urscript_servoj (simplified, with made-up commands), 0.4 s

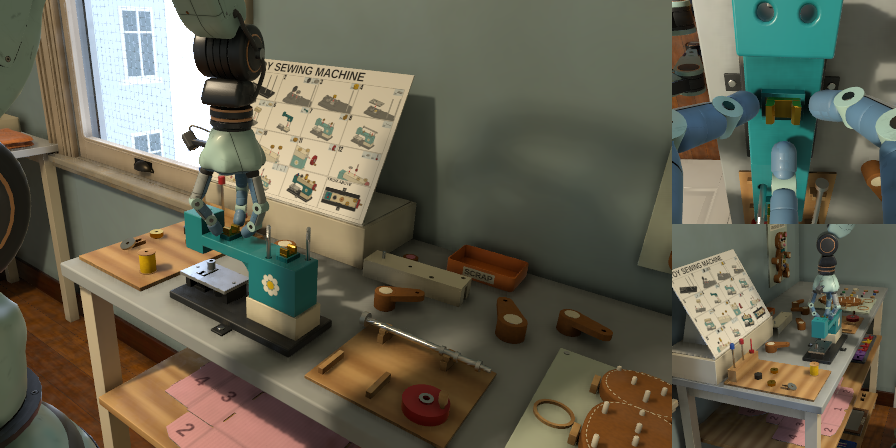R joints -16 16 118 -3 38 46, 389 115 137, 1 1 -100, 88 -47 0, 36, tips 0 -26 146, 23 13 147, -21 12 146. Torso joints 271. Base. Camera -125 -429 435, 76 53 -37, 58 -81 5
servoj([-0.2747, 0.2759, 2.0608, -0.0510, 0.6588, 0.8047])
rq_move(191)
set_thumb([0.000, -0.026, 0.146])
set_index([0.023, 0.013, 0.147])
set_middle([-0.021, 0.012, 0.146])
set_torso([0.271])
set_base([0.000, 0.000, 0.0000])

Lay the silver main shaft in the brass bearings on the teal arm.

servoj([-0.2760, 0.2451, 2.0493, -0.0487, 0.7010, 0.8030])
rq_move(188)
set_thumb([0.000, -0.027, 0.146])
set_index([0.024, 0.014, 0.146])
set_middle([-0.023, 0.014, 0.147])
